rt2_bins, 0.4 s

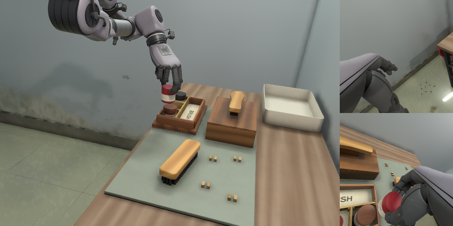R 314 -357 160, 0 -1 -100, -57 -82 0, 39, tips 16 18 124, 23 73 126, 5 72 125, -12 43 56, -28 40 51. L 622 -12 218, 0 0 -100, -100 0 0, 96, tips 15 12 123, 26 -105 124, 5 -106 125, -16 -106 122, -40 -102 103. Base. Camera -520 -649 479, 86 29 -42, 35 -93 7

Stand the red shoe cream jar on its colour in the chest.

0 192 133 110 126 127 149 190 128 128 128 128 128 128 128 128 128 128 128 128 128 128 128 128 128 128 128 128 128 0 128 128 128 128 128 128 128 128 128 128 128 128 128 128 128 128 128 128
